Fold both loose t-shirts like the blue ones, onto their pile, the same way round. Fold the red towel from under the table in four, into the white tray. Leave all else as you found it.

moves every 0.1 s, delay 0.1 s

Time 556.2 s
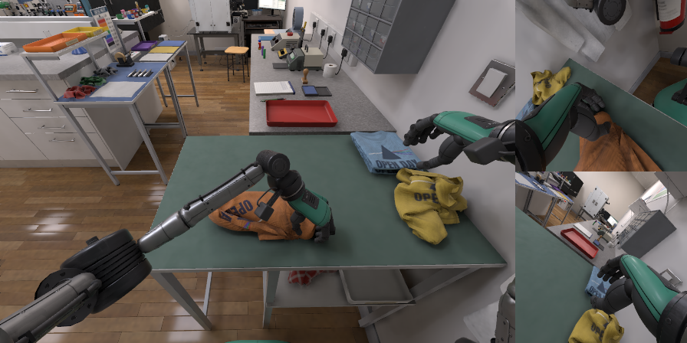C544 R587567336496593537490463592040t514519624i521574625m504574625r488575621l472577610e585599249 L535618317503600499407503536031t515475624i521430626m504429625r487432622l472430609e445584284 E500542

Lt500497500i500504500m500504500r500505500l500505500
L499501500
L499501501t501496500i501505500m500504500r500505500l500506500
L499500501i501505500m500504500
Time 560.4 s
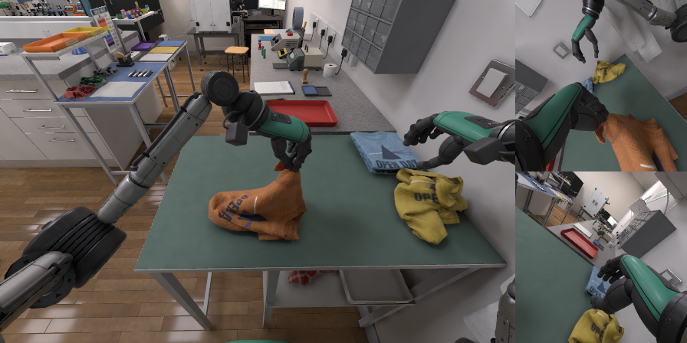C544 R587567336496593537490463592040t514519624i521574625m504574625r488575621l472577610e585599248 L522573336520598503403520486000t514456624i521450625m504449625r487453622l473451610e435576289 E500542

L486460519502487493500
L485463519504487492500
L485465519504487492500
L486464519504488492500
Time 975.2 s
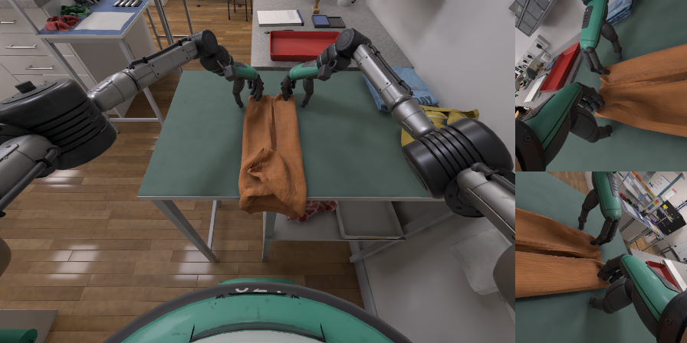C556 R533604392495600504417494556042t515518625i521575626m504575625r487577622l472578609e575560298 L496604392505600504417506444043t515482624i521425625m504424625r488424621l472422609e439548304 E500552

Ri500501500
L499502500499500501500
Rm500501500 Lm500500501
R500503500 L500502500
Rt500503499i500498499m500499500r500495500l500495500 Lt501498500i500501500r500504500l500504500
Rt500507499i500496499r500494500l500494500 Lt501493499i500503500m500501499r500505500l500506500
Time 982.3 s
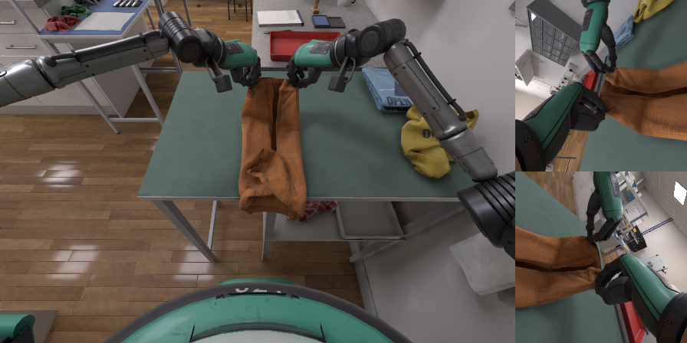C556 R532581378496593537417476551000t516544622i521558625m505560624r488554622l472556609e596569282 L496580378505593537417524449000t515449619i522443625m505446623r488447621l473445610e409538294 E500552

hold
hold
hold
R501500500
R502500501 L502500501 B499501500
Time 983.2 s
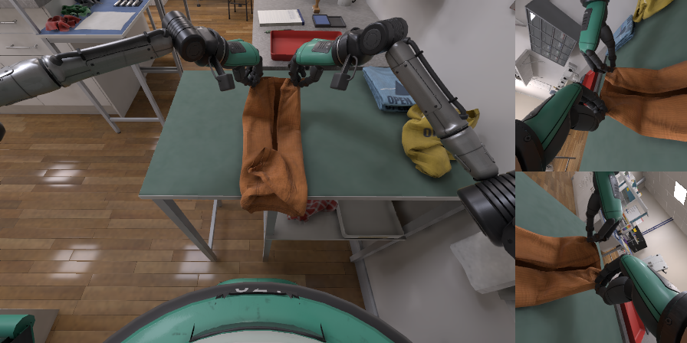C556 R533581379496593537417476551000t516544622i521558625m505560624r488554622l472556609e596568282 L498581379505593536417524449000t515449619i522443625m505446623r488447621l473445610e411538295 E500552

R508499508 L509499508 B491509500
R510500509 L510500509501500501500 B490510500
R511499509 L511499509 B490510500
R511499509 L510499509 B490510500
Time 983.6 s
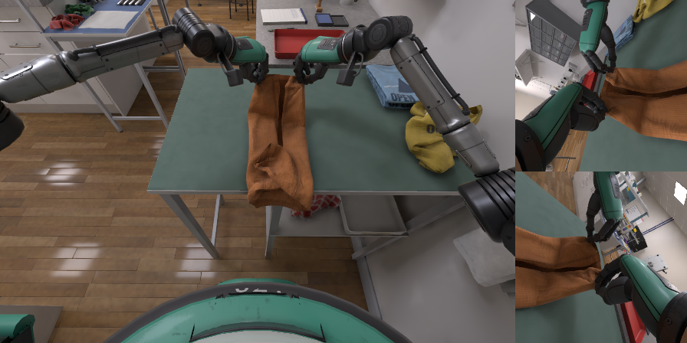C556 R537581382496593537417476551000t516544622i521558625m505560624r488554622l472556609e596567283 L502581382504593537417524449000t515449619i522443625m505446623r488447621l473445610e416538298 E500552

R511500510 L510499510 B489511500
R511500510 L511500510 B490511500
R509499509 L510499509 B491510500
R509499508 L509499508 B492509501
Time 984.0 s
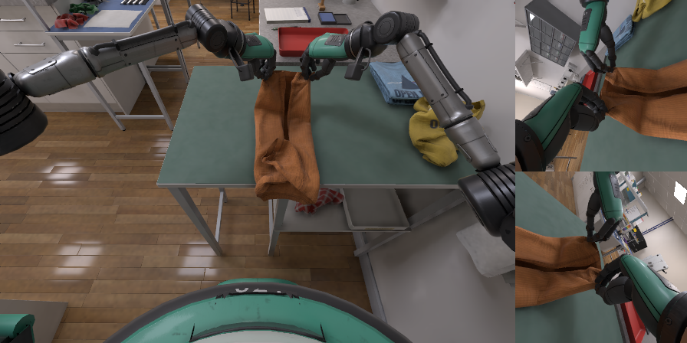C556 R542581387496593537417476551000t516544622i521558625m505560624r488554622l472556609e595566285 L506581387504593537417524450000t515449619i522443625m505446623r488447621l473445610e422538301 E500552

R508500507 L508500507 B492507500
R506500505 L506500506 B494506500
R505500504 L505500504 B496504500
R503500503 L503499502 B497503500
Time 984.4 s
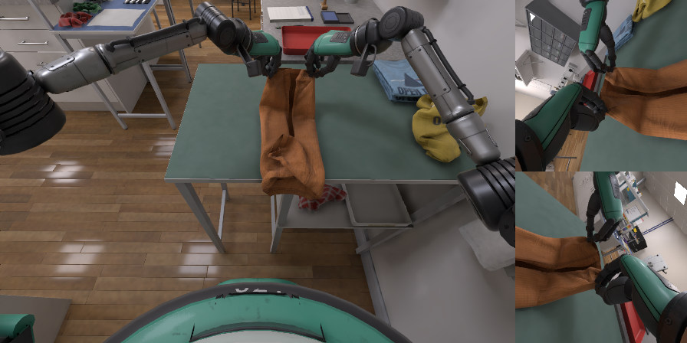C556 R545580390496593537417476551000t516544622i521558625m505560624r488554622l472556609e594564287 L510580390504593537417524450000t515449619i522443625m505446623r488447621l473445610e428539303 E500552

hold
R501500500
L500500500
hold
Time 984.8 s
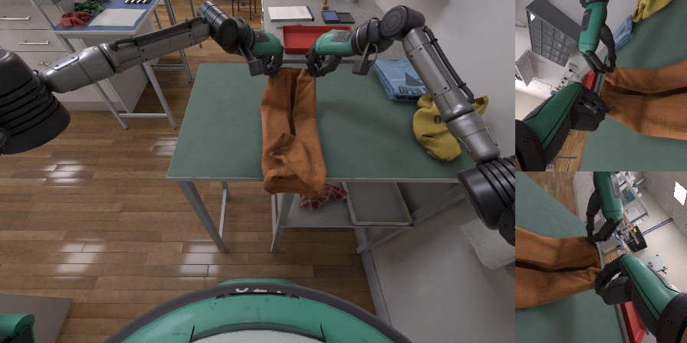C556 R546580391496593537417476551000t516544622i521558625m505560624r488554622l472556609e595564287 L510580391504593537417524450000t515449619i522443625m505446623r488447621l473445610e428539303 E500552

hold
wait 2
R500501500 L500501500
Re498495498 Le502496498
Re497491496 Le503493497
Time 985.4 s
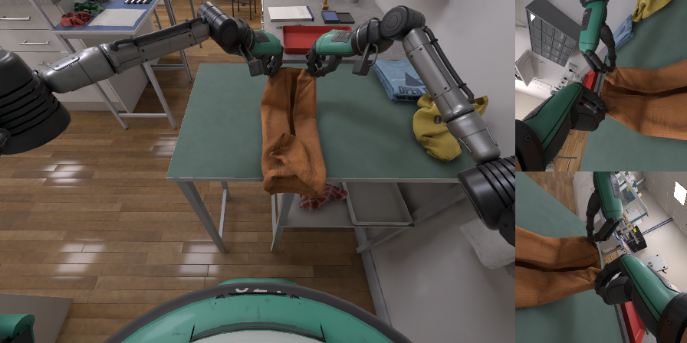C556 R546581391496593537417476551000t516544622i521558625m505560624r488554622l472556609e594564287 L510581391504593537417524450000t515449619i522443625m505446623r488447621l473445610e428538303 E500552

Re497487495 Le504490496
R500502498e497487495 Le505491496
Re496486495 Le505489496
Re495486495 Le506489496
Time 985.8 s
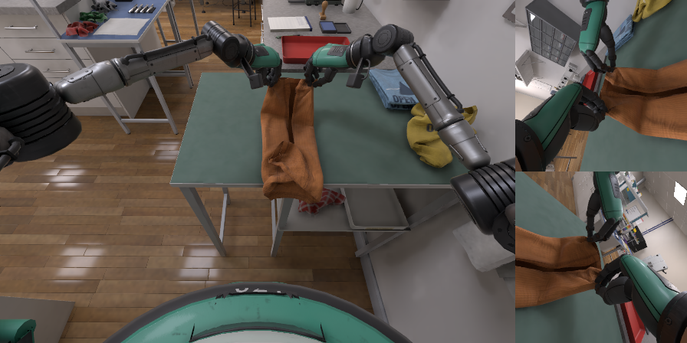C555 R546587393496593537417476551000t516544622i521558625m505560624r488554622l472556609e593566287 L510587393504593537417524450000t515449619i522443625m505446623r488447621l473445610e430542304 E500552

Re496486496 L500501499e506489496
R499500499e496487497 L500500499e505490497
R500499499e497490497 Le504492497
Re498492498 L500499500e503495498
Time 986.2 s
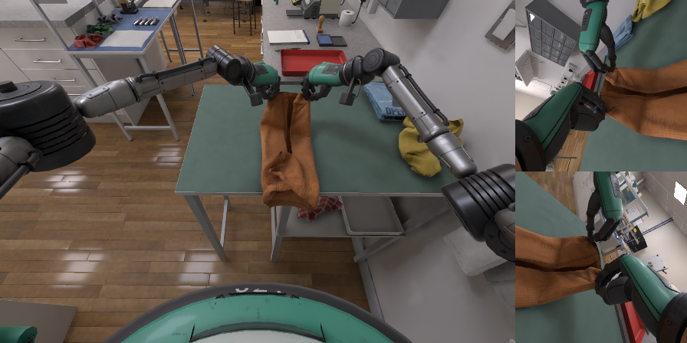C554 R546596395496593537417476551000t516544622i521558625m505560624r488554622l472556609e591569287 L510596395504593537417524450000t515449619i522443625m505446623r488447621l473445610e432546304 E500552

Le502497499
hold
hold
hold
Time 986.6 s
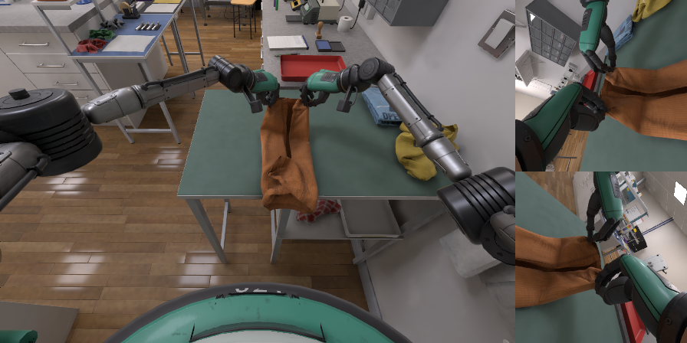C553 R546599395496593537417476551000t516544622i521558625m505560624r488554622l472556609e591569288 L510599395504593537417524450000t515449619i522443625m505446623r488447621l473445610e433547304 E500552

hold
hold
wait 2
R499495492502501500500 L499495492502499500500
R499490484505501500500 L499490484504499499500
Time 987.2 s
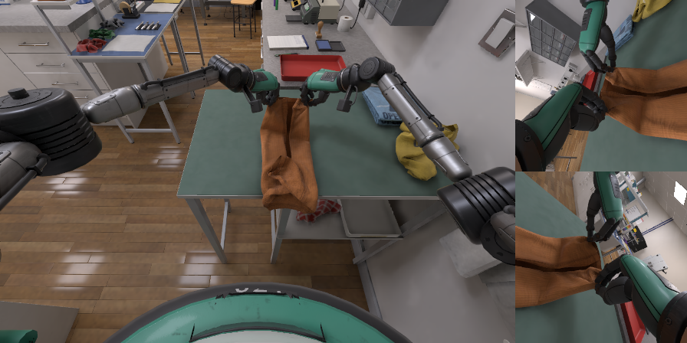C553 R546599395496593537417476551000t516544622i521558625m505560624r488554622l472556609e591569288 L510599395504593537417524450000t515449619i522443625m505446623r488447621l473445610e433547304 E500552

R499488480506501501500 L499488480505499499500
R499488479505501501500 L499488479505499499500
R499489480505501501500 L499489480505498499500
R499490481505501501500 L499490481505498499500
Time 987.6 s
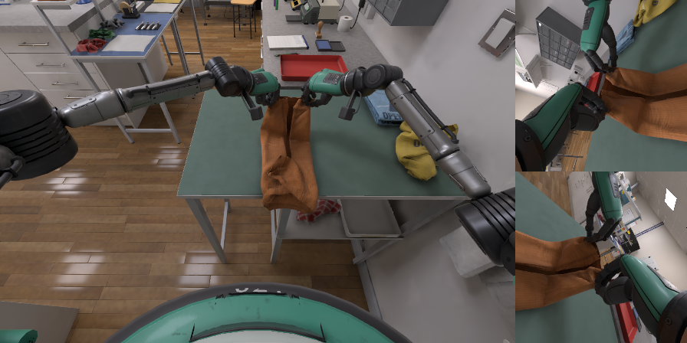C553 R545594387496589545419471550000t516544622i521558625m505560624r488554622l472556609e600573278 L510594387504589545418529450000t515449619i522443625m505446623r488447621l473445610e422547301 E500552

R499492479505501500500 L500491479505499499500
R499494476504502500500 L500494476505499500500
R499495475504502501500 L499495475505499500500
R499495474504501501500 L499495475504499499500
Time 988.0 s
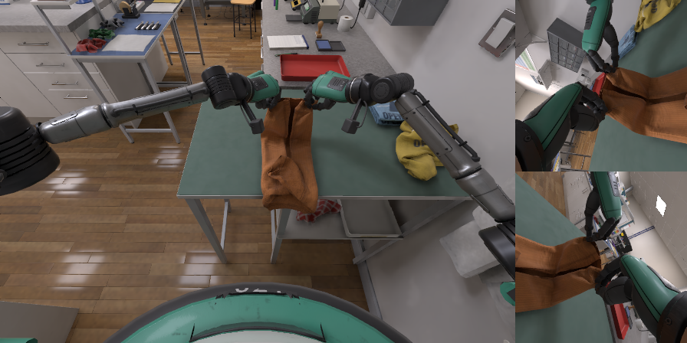C553 R545591379497586551420467550000t516544622i521558625m505560625r488554622l472556609e604575271 L510591379504586551420533450000t515448619i522443625m505446623r488447621l473445610e417550297 E500552

R500495475505501501500 L500496475504498499500e487507490
R500497475504501501500 L500496475504498499500
R500500474504501501500 L500500474504499499500
R499503473504501501500 L499503473504499499500t500511505i499500501m499498502r500502500l500503500
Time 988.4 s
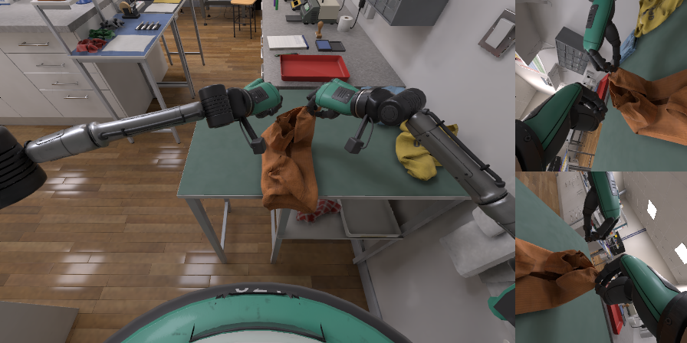C553 R545589366496582557422462549000t516544622i521558625m505560625r488554622l472556609e612576258 L509589367504582557422538451000t515448619i522443625m505446623r488447621l473445610e410556291 E500552

R499504473504501501500 L499505473504499499500t500509505i499503501m499501502r500504500l500506500
R499504473503501501500 L500504473504499499500t500507504i499504500r500502500l500502500
R499505473503501501500 L500504473503499500500i500507500m500504501
R500505474504501501500 L500505473503499500500t501495498i500505498m501502499
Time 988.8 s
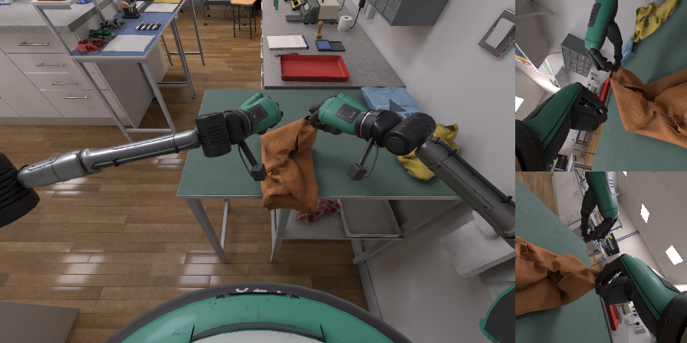C553 R545590356496579562423458548000t516544622i521558625m505560625r488554622l472556609e615576249 L509590356505579562423542452000t515457624i521445626m504446625r488450622l472449610e408561287 E500552

R500505481 L500505481503499499500t502485494i499510496m501504498
R500503492501501500500 L500503492t502480492i499511495m501505497
Lt501490497i499507498m500503499
L500501501t501498500i499503499m500501500
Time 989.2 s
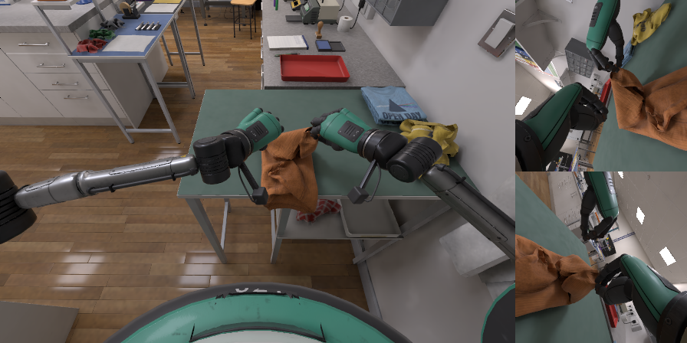C553 R545592349496576565424456547000t516544622i521558625m505560625r488554622l472556609e616576240 L509592349504576565424545453000t514454623i521447626m504448625r488449621l473447610e406565284 E500552

L500500500t501499500i499503499
hold
hold
R501496508499500500500 L496499505498501501500t500498499i500502499m500500499l500499500
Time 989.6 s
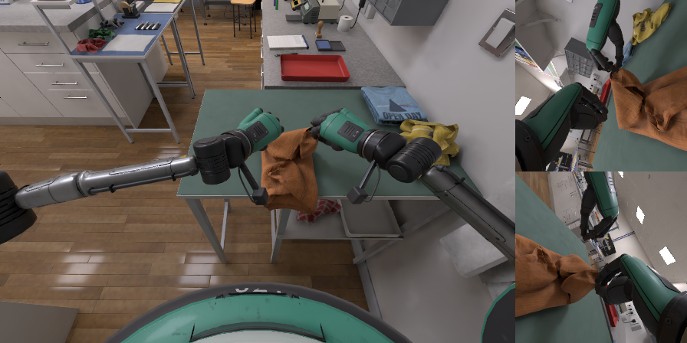C553 R545592349496576565424456548000t516544622i521558625m505560625r488554622l472556609e616577240 L509592348504576565424544453000t515456624i521446626m504448625r488449621l473447610e406565283 E500552

R501493518497499499500 L491500510496502502500t500506500i500495500m499494500r499492501l499493501
R501492523496499499500 L489500512495502502500t500518501i500487501m500487501r499483501l499484501
R501492523496499500500 L490500511495503502500t501523501i501481501m500478501r500480501l498479500
R502492522496499500500 L490499510495503502500t500522500i500481500m500483500r501487499l500486499
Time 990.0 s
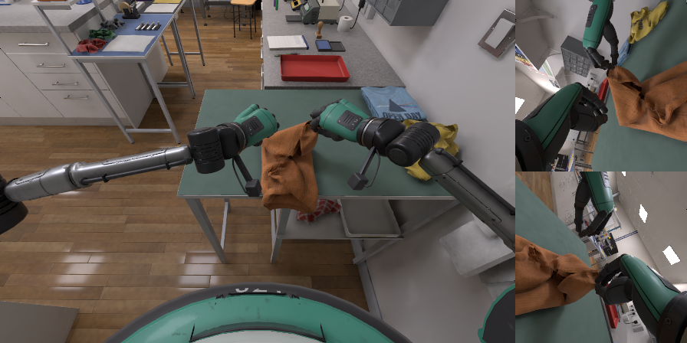C553 R545590356496579561423459549000t516544622i521558625m505560625r488554622l472556609e615575250 L506592352504580560421540453013t515466625i521438627m504439626r487437622l471436611e404560284 E500552

R502492521496499499500 L490498510495502501500i499489498m500488499r501491499l501492499
R502492521497499499500 L490498510495502501500r500493499l502494499
R502492522497499499500 L490500511495503502500t500498500i500503499m500502500r500499500l501499499
R501496522496499500500 L491502513496504500500t500502500i500498500m500498500r500496500l500495500
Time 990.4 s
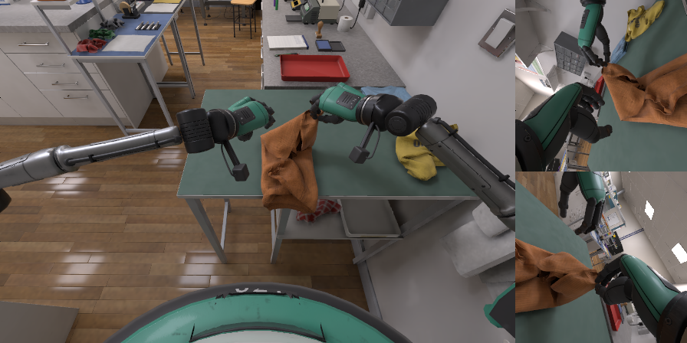C553 R546587365496582557422462550000t516544622i521558625m505560625r488554622l472556609e612573261 L501592356504584554419534453044t515483624i521424625m504424625r488424621l472423609e402554286 E500552

R501501522496499500500 L492504516497505498500t500503500i500497500m500496500r500496500l500495500
R500503521496499499500 L492505518498505498500
R501502521496499499500 L492506517498505498500m500498500
R501503522495499500500 L492506517498506498500
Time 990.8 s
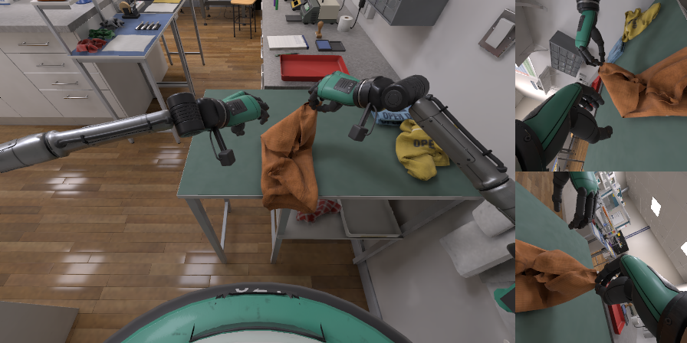C553 R546587374496586552421466550000t516544622i521558625m505560625r488554622l472556609e609573267 L498594362509586550416534457048t515485624i521422625m504421625r488421621l472419609e401551286 E500552

R500503522495499500500 L492505517498506498500
R500503521496499499500 L493505517498506498500e503477509
R501502520496499499500 L493505516498505498500e506475511
R501501512 L495502510e504483507
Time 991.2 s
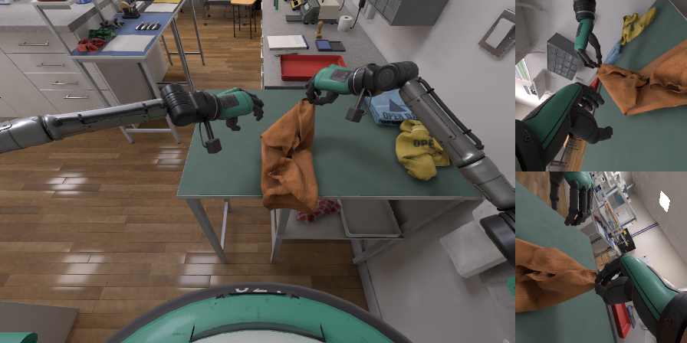C553 R546589383496589545420470551000t516544622i521558625m505560625r488554622l472556609e603571277 L495596370516587546414535464049t515485624i521421625m504421625r488421621l472418609e402543289 E500552

L498500503
L500500499500500500500
hold
hold
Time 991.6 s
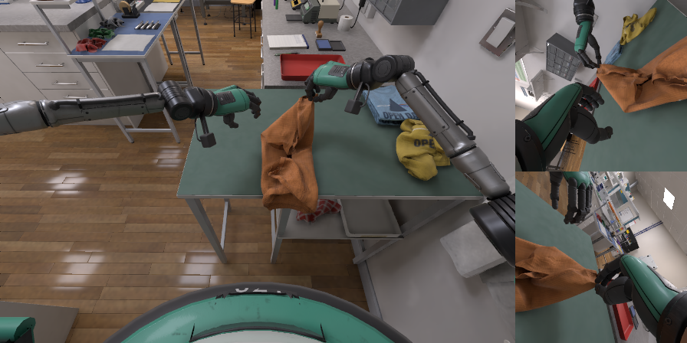C554 R546589386496590543419472552000t516544622i521558625m505560625r488554622l472556609e601570279 L494597372518587545413536465049t515485624i521421625m504421625r488421621l472418609e403539291 E500552

hold
hold
L510500490501504506500t500499500m500501500r500501500l500501500
L520501479502509512500
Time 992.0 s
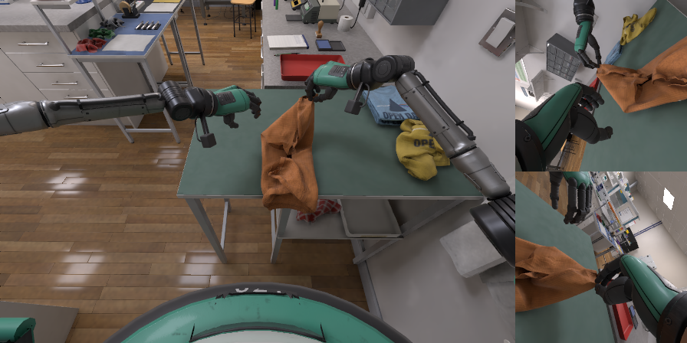C553 R546589386496590543419472552000t516544622i521558625m505560625r488554622l472556609e601570279 L494597372518587545413536465049t515485624i521421625m504421625r488421621l472418609e403539291 E500552

L524501476502510514500
L524501476502510514500
L524501477502510514500
L524503479501509514500
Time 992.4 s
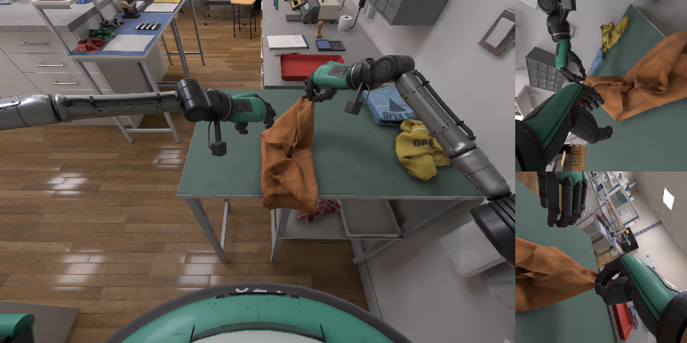C553 R546589386496590543419472552000t516544622i521558625m505560625r488554622l472556609e601570280 L503597363507588546404519479048t515484624i521421625m504421625r488421621l472419609e407537295 E500552

L526506485500506509500
L529509492
L531511496e525508511
L531510497
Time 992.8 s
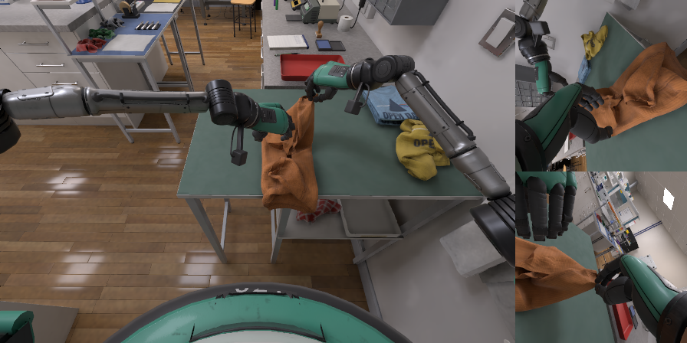C553 R546589386496590543419472552000t516544622i521558625m505560625r488554622l472556609e601570279 L516601356500589546401506488048t515484624i521421625m504421625r488421621l472419609e420537301 E500552

L530510497
R500500500 L528510497
L517506498
L505502499
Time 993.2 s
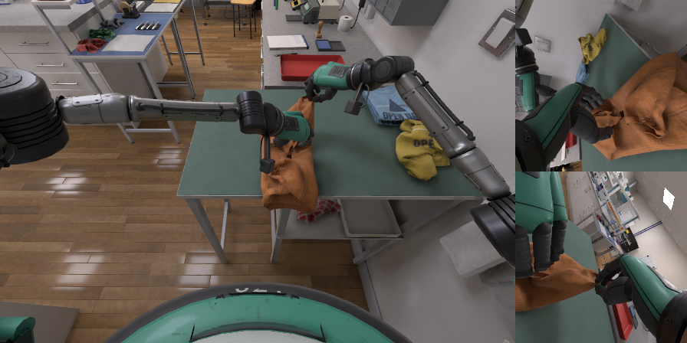C553 R546589386496590543419472552000t516544622i521558625m505560625r488554622l472556609e601570279 L528605355500589546401506488048t515484624i521421625m504421625r488421621l472419609e428541304 E500552

hold
hold
hold
hold
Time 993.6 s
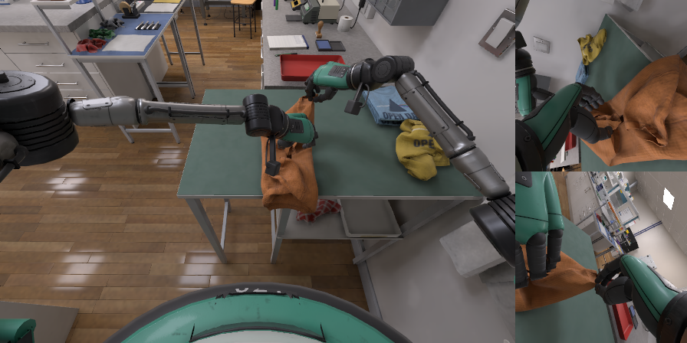C553 R546589386496590543419472552000t516544622i521558625m505560625r488554622l472556609e601570280 L529606355500589546401506488048t515484624i521421625m504421625r488421621l472419609e429541304 E500552

L501503503t500498500i500501500r500501500l500501500
L501507506t501493499i500503500m500502500
L500510507t500499500i500501500m500501500
L500510507t500502500
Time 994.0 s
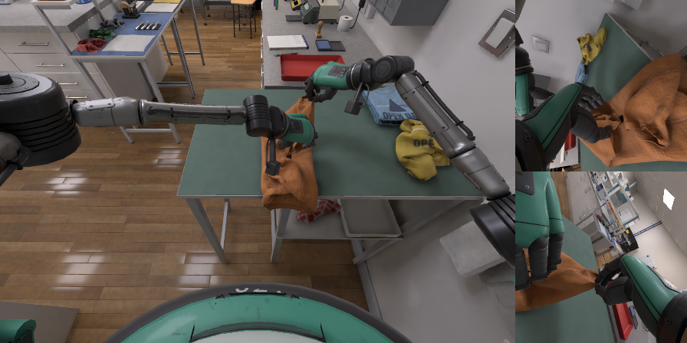C553 R546589386496590543419472552000t516544622i521558625m505560625r488554622l472556609e601570280 L529607357500589546401506487045t515482624i521422625m504422625r488422622l472420609e430542304 E500552

L500509507
L501509506
L501510505
L500511505
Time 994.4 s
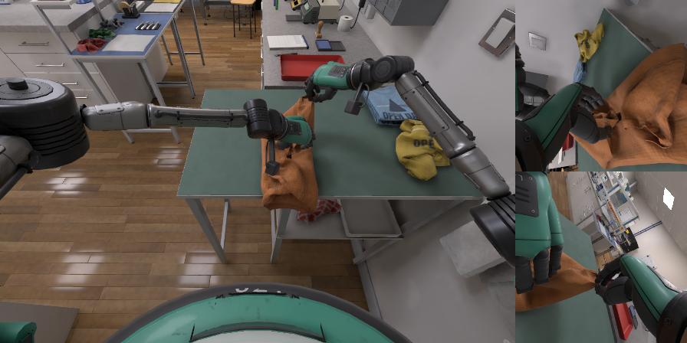C553 R546589386496590543419472552000t516544622i521558625m505560625r488554622l472556609e601570280 L530612360500589546401506488046t515484624i521422625m504423625r488422622l472420609e433545304 E500552

L500511504
L501510504
L501506503
L500502501
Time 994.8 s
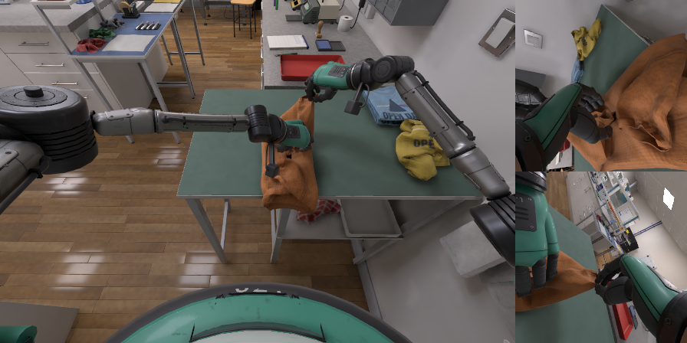C553 R546589386496590543419472552000t516544622i521558625m505560625r488554622l472556609e601570279 L530617362500589546401506487046t515484624i521422625m504423625r488422622l472420609e435547304 E500552

hold
hold
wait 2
Lt500499500r500504500l500504500
Lt500494500i500502500m500501500r500505500l500506500
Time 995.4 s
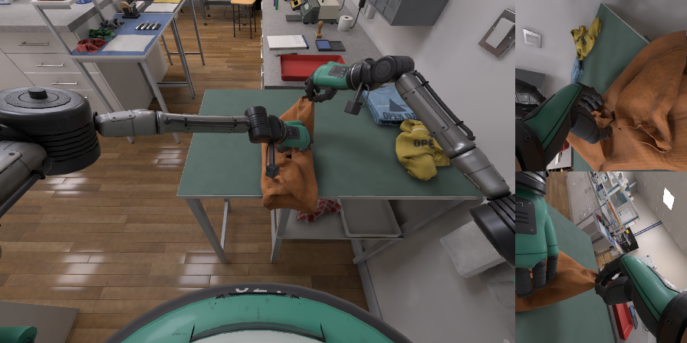C553 R546589386496590543419472552000t516544622i521558625m505560625r488554622l472556609e601570279 L530617362500589546401506488046t515484624i521422625m504423625r488422622l472420609e434547304 E500552

Lt500498500m500502500r500502500l500502500
Lt500497500m500501500r500503500l500503500
Lt501492499i500505500m500503500r500503500l500503500
Lt501491499
Lt501486497i500508499m500505499r500502500l500502500
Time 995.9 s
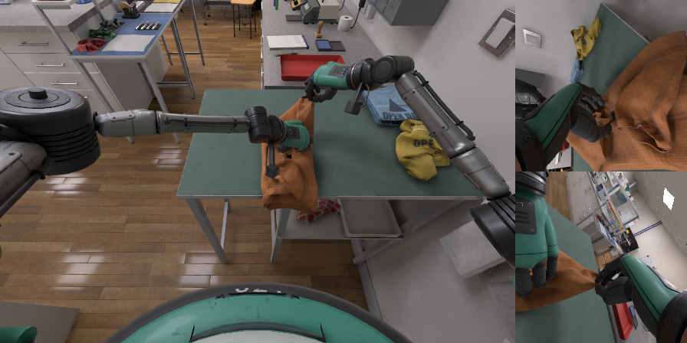C553 R546589386496590543419472552000t516544622i521558625m505560625r488554622l472556609e601570280 L530617362500589546401506488039t515479624i521425625m504424625r488428622l472426609e434547304 E500552

Lt501487497i500508499m500506499r500503500l500503500
Lt501488497i500508499m500506499r500504500l500504500
Lt500494499m500505500r500505500l500505500
Lt500495499i500505499m500505500r500505500l500505500
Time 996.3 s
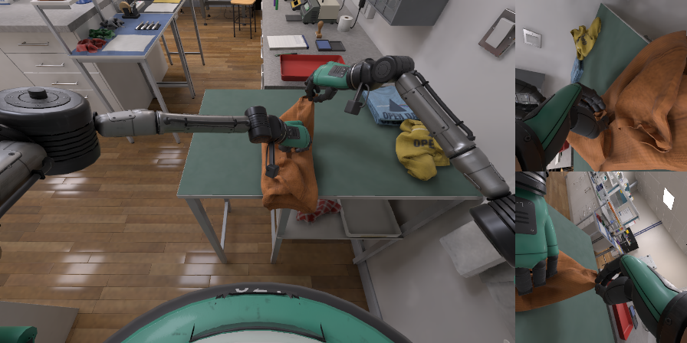C553 R546589386496590543419472552000t516544622i521558625m505560625r488554622l472556609e601570279 L530617362500589546401506488015t517463621i521435624m504431624r488431622l472430609e434547304 E500552

Lt500498500r500504500l500504500
Lt500496499i500504499m500504499r500504500l500504500
Lt500497500
Lt500492497i500505499m500504499r500503500l500503500
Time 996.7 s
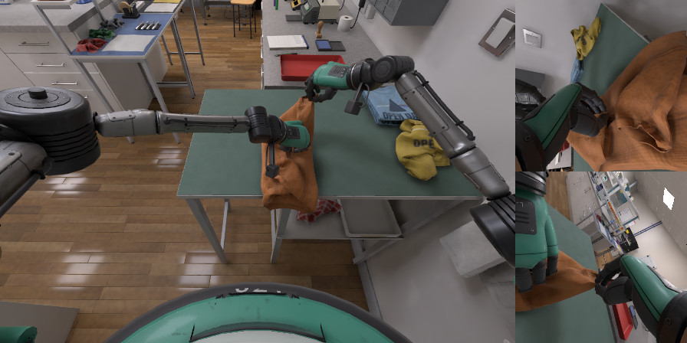C553 R546589386496590543419472552000t516544622i521558625m505560625r488554622l472556609e601570279 L530617362500589546401506488005t517458620i521440623m504436624r488437622l472435609e434547304 E500552

Lm500504500
Lt501490495i500507498m500505499r500502500l500502500
Lt499513506i500494503m500498502r500501500l501500500
L500500501t499513506i500497503m500499502
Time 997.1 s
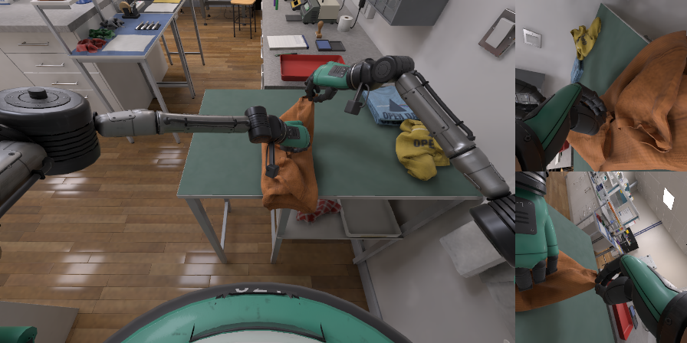C553 R546589386496590543419472552000t516544622i521558625m505560625r488554622l472556609e601570279 L530617362500589546401506488000t516453618i521443623m504441623r488440622l472438609e434547304 E500552

Lt499505503i500499501m500499501r500503500l500503500
Lt501487496i500508498m500505499r500504500l500505500
Lt500503501i500501500m500501500r500499500l500499500
Lt499505502i500498501m500499501r500501500l500501500
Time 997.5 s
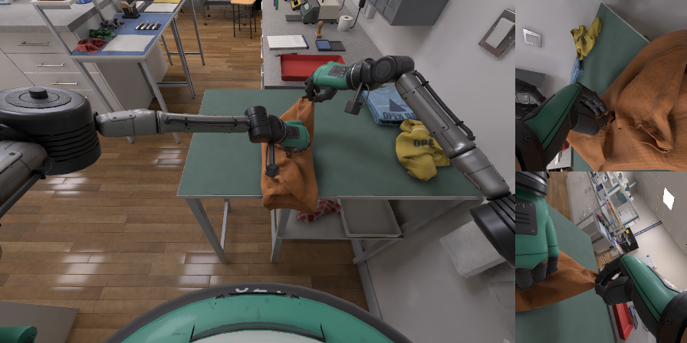C553 R546589386496590543419472552000t516544622i521558625m505560625r488554622l472556609e601570279 L530617362500589546401506487002t516459622i521442624m504441624r488443622l472441609e435547304 E500552

Lt500502501i500499500m500499500r500503500l500502500
Lt501491497i500504498m500502499l500504500
Lt501488496i500506498m500503499
Lt499500501i500502501m500503501r500504500l500504500
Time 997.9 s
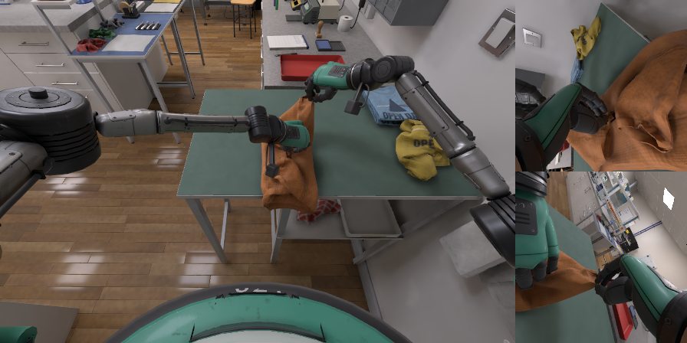C553 R546589386496590543419472552000t516544622i521558625m505560625r488554622l472556609e601570280 L530617362500589546401506488001t516459623i521443624m504442624r488445622l472443609e435547304 E500552

Lm500503501r500505500l500505500
Lt499502502i500502501m500504501r500505500l500505500
Lt500499501i500504500m500505500r500505500l500505500
Lt500497501i500505500m500505500
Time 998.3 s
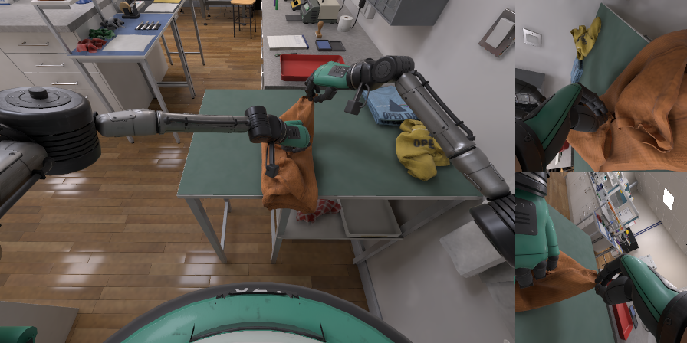C553 R546589386496590543419472552000t516544622i521558625m505560625r488554622l472556609e601570280 L530617362500589546401506488000t515458624i521445626m504446625r488451622l472449609e435547304 E500552

Lt500496500i500506499m500505499
Lt500495500i500506499m500505500
Lt501493497m500502499
Lt502481493i499510496m500504498
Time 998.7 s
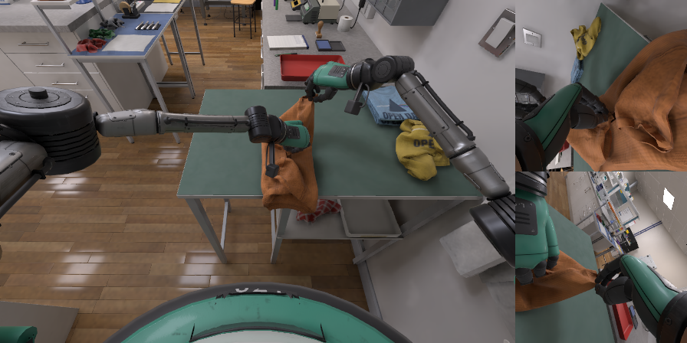C553 R546589386496590543419472552000t516544622i521558625m505560625r488554622l472556609e601570279 L530617362500589546401506488000t514458626i522448626m504451626r488453622l472451609e435547304 E500552

Lt504469486i497518492m501509495
Lt504468486i497519492
Lm501510495
hold
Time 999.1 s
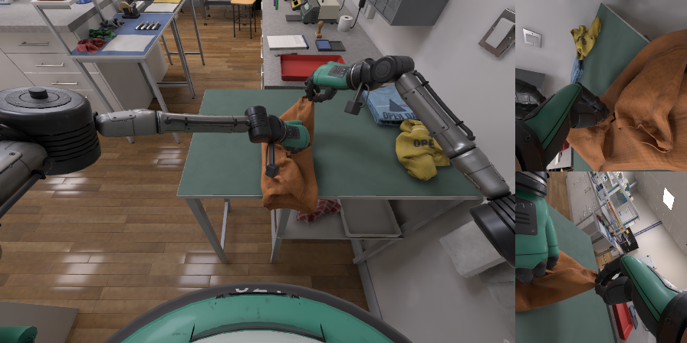C553 R546589386496590543419472552000t516544622i521558625m505560625r488554622l472556609e601570280 L530617362500589546401506488000t515452624i524449626m504452625r488453622l472451609e435547304 E500552

hold
Lm503508496
hold
hold
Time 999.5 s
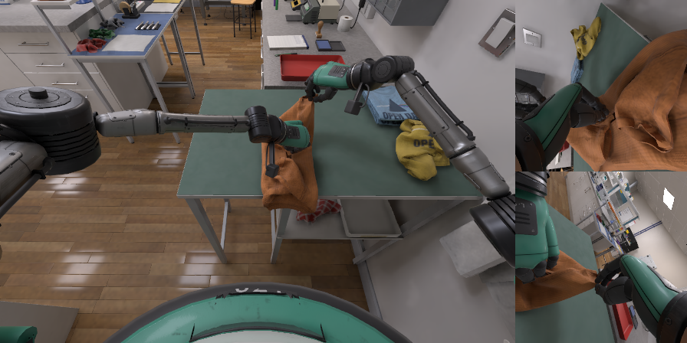C553 R546589386496590543419472552000t516544622i521558625m505560625r488554622l472556609e601570279 L530617362500589546401506488000t514451624i522450626m504452626r488453622l472451609e435547304 E500552

Lt504472486
Lm499509495
hold
hold
hold
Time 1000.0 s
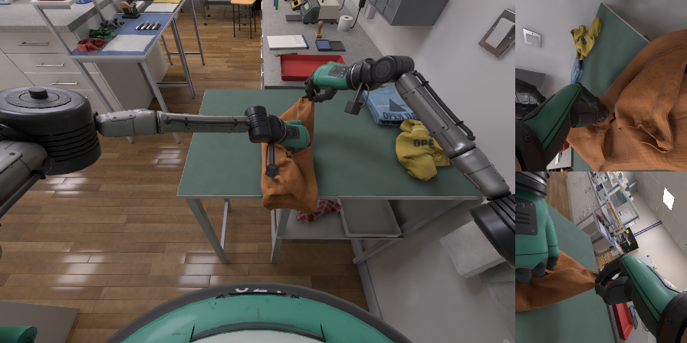C553 R546589386496590543419472552000t516544622i521558625m505560625r488554622l472556609e601570279 L530617362500589546401506488000t514451624i523450626m504452626r488453622l472451609e435547304 E500552

L499496497
L499493495t504481491i497512495m501504497r499496500l499496500
L499492494t502503499i498498499m500493501r499490501l499490501
R500499499 L499492494t502506501i499498500m500499500r500496500l500495500e495494500
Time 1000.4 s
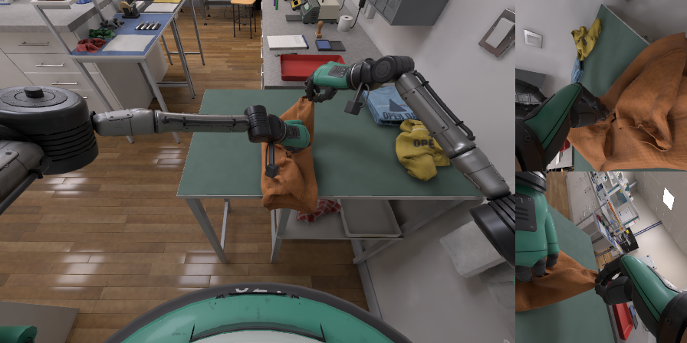C553 R546589386496590543419472552000t516544622i521558625m505560625r488554622l472556609e601570279 L529615361500589546401506488000t514451624i522448626m504452625r487451622l472449609e433546304 E500552

R500495497 L499490494t501510501i500497500m500494500r500495500l501496500e495493500
R499490495 L499488493t501514501i500494499m500493500r500493499l501494499e494493500
R499488493 L499487493t500518501m500488500r500487500l501489500
R499488493 L499488493t500519500i500484500m500487500r500484500l501488500
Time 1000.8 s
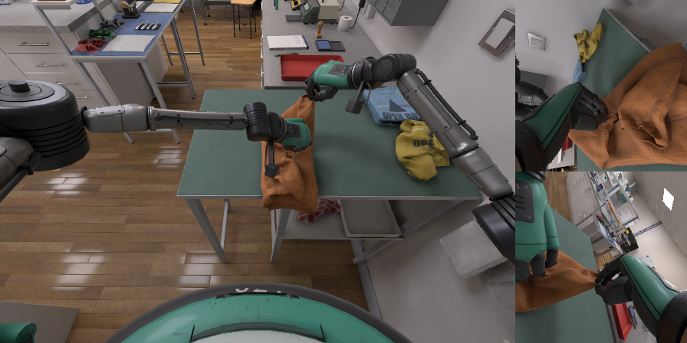C553 R546587385496590543419472552000t516544622i521558625m505560625r488554622l472556609e601570279 L529612359500588547401506488000t515459624i521444626m504446625r487444622l472443609e431544304 E500552

R500488494 L499486493t500519500i500481500m500485500r500483500l500484500
R499489494 L499488493t500515500i500483500m500483500r500489500l500487500
R499493496 L499493496m500487500r500491500l500488500
hold
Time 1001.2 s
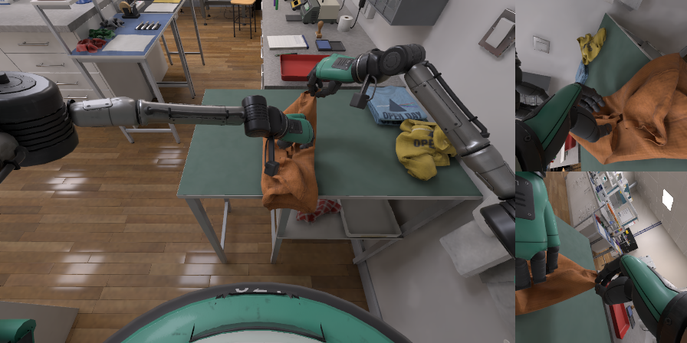C553 R546582382496590543419472552000t516544622i521558625m505560625r488554622l472556609e603569278 L529606356500588547401506488040t515482624i521424626m504428625r487425622l472424610e429541304 E500552

hold
hold
hold
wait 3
L494498500496500495500t500502500i499498500m500498500r500498500l500498500
